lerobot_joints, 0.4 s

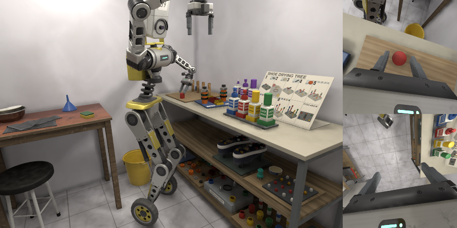R joints 155 32 -128 76 -41 107 68, 406 -225 1291, 0 0 -100, 57 82 0, 110. L joints 74 125 -114 103 -72 81 -156, 34 498 850, -30 -44 -85, -82 57 0, 56. Torso joints 415. Base. Camera 704 -1265 1231, -39 87 -30, 92 39 -4
{"right_j1.pos": 154.8, "right_j2.pos": 31.5, "right_j3.pos": -127.9, "right_j4.pos": 76.1, "right_j5.pos": -40.8, "right_j6.pos": 106.9, "right_j7.pos": 68.5, "right_grip.pos": 100, "left_j1.pos": 73.6, "left_j2.pos": 124.8, "left_j3.pos": -113.6, "left_j4.pos": 102.8, "left_j5.pos": -72.0, "left_j6.pos": 80.6, "left_j7.pos": -156.2, "left_grip.pos": 51, "t1.pos": 414.7, "forward.pos": 0.0, "left.pos": 0.0, "turn_left.pos": 0.0}

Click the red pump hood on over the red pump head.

{"right_j1.pos": 154.8, "right_j2.pos": 31.5, "right_j3.pos": -127.9, "right_j4.pos": 76.1, "right_j5.pos": -40.8, "right_j6.pos": 106.9, "right_j7.pos": 68.5, "right_grip.pos": 100, "left_j1.pos": 74.2, "left_j2.pos": 122.9, "left_j3.pos": -116.8, "left_j4.pos": 101.3, "left_j5.pos": -72.1, "left_j6.pos": 77.9, "left_j7.pos": -156.6, "left_grip.pos": 51, "t1.pos": 414.7, "forward.pos": 0.0, "left.pos": 0.0, "turn_left.pos": 0.0}
